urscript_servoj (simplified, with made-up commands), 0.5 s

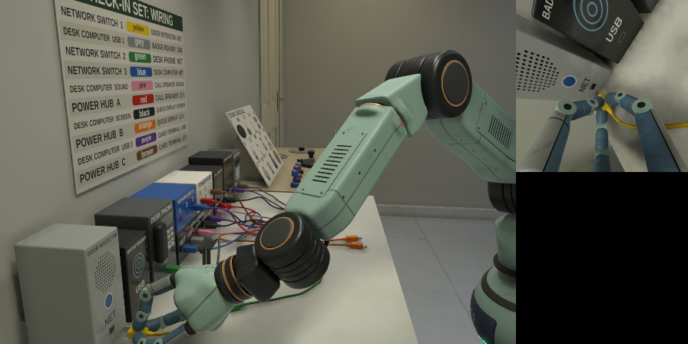R joints -44 42 79 84 -41 116, 618 413 35, 85 0 -53, -53 0 -85, 6, tips 0 -5 144, 12 7 146, -13 7 146. Torso joints 115. Base. Camera 354 903 381, 18 -96 -22, -98 -19 -1
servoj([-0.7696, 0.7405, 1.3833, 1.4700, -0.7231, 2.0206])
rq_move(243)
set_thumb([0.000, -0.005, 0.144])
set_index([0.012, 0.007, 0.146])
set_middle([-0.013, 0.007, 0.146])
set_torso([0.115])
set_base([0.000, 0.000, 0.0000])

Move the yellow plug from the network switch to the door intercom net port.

servoj([-0.7649, 0.7405, 1.3705, 1.4803, -0.7277, 2.0097])
rq_move(255)
set_thumb([0.001, -0.005, 0.144])
set_index([-0.004, 0.003, 0.138])
set_middle([0.001, 0.003, 0.139])
set_base([0.000, 0.000, 0.0001])
